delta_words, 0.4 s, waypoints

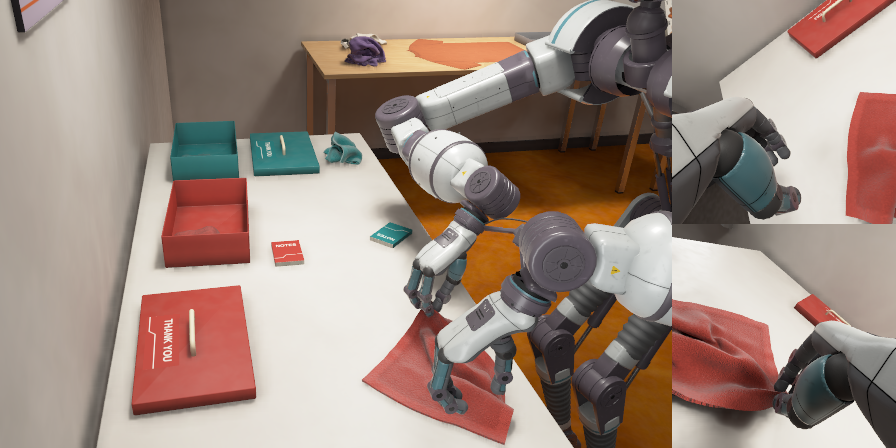R 207 722 1022, -6 100 -3, -89 -7 -45, 0, tips 23 49 152, 30 71 154, 6 68 153. L 217 632 685, 22 98 4, 96 -22 16, 41, tips 22 -27 153, 29 -89 155, 6 -89 154. Base. Camera 789, 1 47 88, 100 -2 0

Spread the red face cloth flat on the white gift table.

R right 0t500511496i500491497m500498499 L left 31 down 24 away 53 tipnear 1 cw 5 tipleft 4 close 1t500499500i500501500m500501500 B500500500
